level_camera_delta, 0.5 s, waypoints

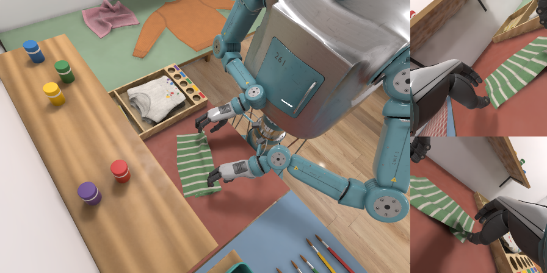R 96 802 516, -35 93 -9, -91 -36 -21, 39, tips 15 20 124, 21 73 125, 4 74 125. L 138 795 309, -26 96 -6, 94 27 21, 40, tips 15 -19 124, 21 -74 125, 4 -73 125. Base. Camera 866, 10 85 52, 99 -11 0

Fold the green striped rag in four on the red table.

R473490498503502488493t500501500i500499500m500499500 L465495495503499487488t500492500i500506500m500505500
